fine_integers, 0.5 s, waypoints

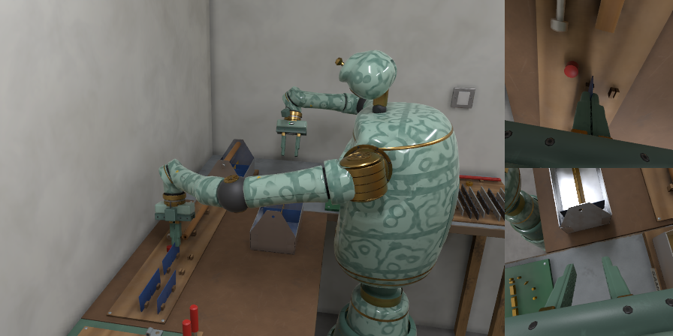R 403 -314 191, -9 47 -88, 99 17 -1, 38. L 598 204 48, -9 19 -98, -98 -18 6, 0. Base. Camera -59 1295 786, 33 -87 -37, -93 -36 1
40277,-31410,19096,-17577,-20804,-4355,3838,59826,20397,4805,-23237,19564,3023,9,0,0,0

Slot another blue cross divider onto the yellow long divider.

40267,-31407,19107,-17578,-20805,-4355,3838,58107,15799,10670,-25552,16592,3164,0,11,-5,0
